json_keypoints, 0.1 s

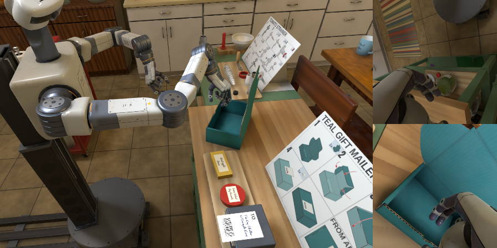R 652 -68 124, -21 -4 -98, 80 -59 -14, 41, tips 15 19 124, 24 75 125, 6 74 125, -10 40 66, -22 39 59. L 456 125 127, 73 -14 -67, 62 56 55, 41, tips 15 -19 124, 24 -75 125, 6 -74 125, -10 -40 66, -21 -39 60. Base. Camera 294 -867 763, 19 72 -66, 96 -29 -4
{"right": {"points": [677.1, -62.9, 241.3, 628.1, -49.8, 128.3, 676.3, -85.5, 119.6], "thumb": [15.0, 18.8, 124.5], "index": [23.6, 74.7, 125.2], "middle": [6.0, 74.0, 125.4], "ring": [-9.8, 39.9, 66.1], "little": [-21.6, 38.6, 59.3]}, "left": {"points": [368.5, 141.8, 207.3, 474.4, 141.7, 143.2, 436.9, 107.7, 109.9], "thumb": [15.1, -18.7, 124.5], "index": [23.8, -74.6, 125.2], "middle": [5.8, -73.9, 125.4], "ring": [-9.7, -40.2, 66.0], "little": [-21.5, -39.4, 59.6]}, "base": [0.0, 0.0, 0.000]}

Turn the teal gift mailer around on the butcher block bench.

{"right": {"points": [677.5, -54.5, 232.8, 633.8, -40.7, 117.8, 680.1, -79.0, 111.5], "index": [23.6, 74.4, 124.5], "ring": [-9.8, 40.0, 66.0], "little": [-21.5, 38.6, 59.2]}, "left": {"points": [356.1, 174.4, 202.0, 460.9, 147.8, 141.9, 417.4, 126.2, 106.0], "middle": [5.9, -73.9, 125.4], "little": [-21.4, -39.4, 59.5]}, "base": [0.1, 0.1, 0.000]}
